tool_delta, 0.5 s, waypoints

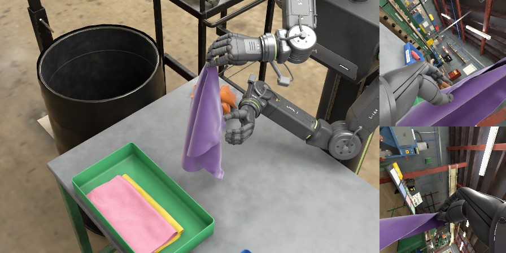R 42 695 864, -81 53 23, -57 -66 -50, 0, tips 11 34 105, 18 43 106, 3 40 106, -11 38 103, -23 40 92. L 83 915 870, -87 -17 -47, -48 0 88, 32, tips 13 -16 105, 17 -61 105, 3 -61 105, -11 -62 102, -23 -62 92. Base. Camera 1975, -1 72 69, 100 1 0

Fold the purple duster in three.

R500500500500500500500t503520492i499488495m501493496r500500500l500501500 L500498500500500500482t499492500i500510500m500511500r500510500l500510500
